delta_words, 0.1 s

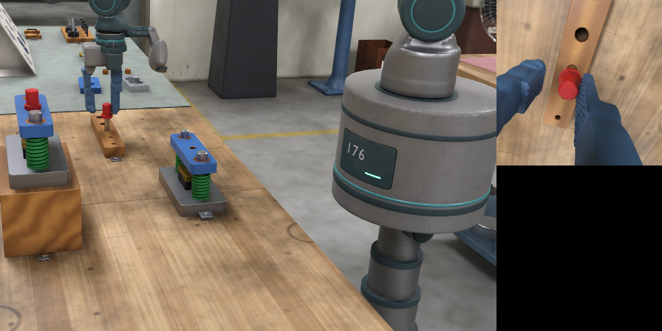R -281 481 1461, 1 100 0, 94 -1 35, 37. Base. Camera 561, 3 38 92, 100 -7 0

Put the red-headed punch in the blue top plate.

R right 1 tipaway 0 close 37 B500500500
